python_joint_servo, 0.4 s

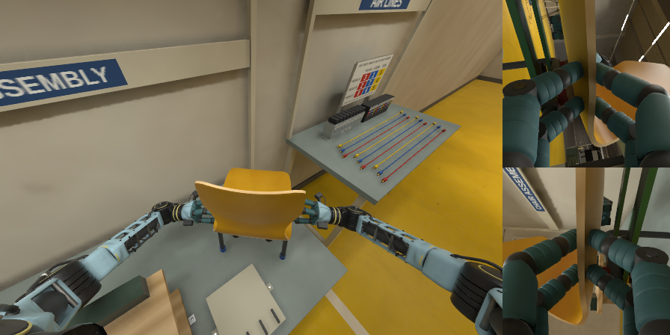R joints 42 46 -76 70 -6 67 -127, 471 -101 981, 5 100 5, 4 5 -100, 0, tips 19 -9 130, 19 8 130, -19 7 130, -19 -9 130. L joints 20 39 -38 65 -29 83 -120, 446 146 977, 3 -99 16, -8 16 98, 1, tips 18 8 129, 19 -9 131, -19 -8 131, -19 10 130. Torso joints 798. Base. Camera 138 7 1502, 71 6 -70, 8 -100 0
right.servo_j([0.739, 0.802, -1.327, 1.222, -0.106, 1.164, -2.225])
right.gripper.move(0.000)
right.move_thumb(0.019, -0.009, 0.130)
right.move_index(0.019, 0.008, 0.130)
right.move_middle(-0.019, 0.007, 0.130)
right.move_ring(-0.019, -0.009, 0.130)
left.servo_j([0.344, 0.676, -0.668, 1.133, -0.508, 1.444, -2.094])
left.gripper.move(0.001)
left.move_thumb(0.018, 0.008, 0.129)
left.move_index(0.019, -0.009, 0.131)
left.move_middle(-0.019, -0.008, 0.131)
left.move_ring(-0.019, 0.010, 0.130)
torso.move(0.798)
base.move(0.000, 0.000, 0.000)

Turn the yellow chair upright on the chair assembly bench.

right.servo_j([0.708, 0.716, -1.335, 1.069, -0.107, 1.238, -2.289])
right.move_thumb(0.019, 0.017, 0.113)
right.move_index(0.019, -0.027, 0.105)
right.move_middle(-0.019, -0.030, 0.102)
right.move_ring(-0.019, 0.028, 0.101)
left.servo_j([0.381, 0.587, -0.692, 0.948, -0.535, 1.532, -2.179])
left.gripper.move(0.000)
left.move_thumb(0.018, -0.016, 0.112)
left.move_index(0.019, 0.024, 0.110)
left.move_middle(-0.019, 0.028, 0.106)
left.move_ring(-0.019, -0.030, 0.093)
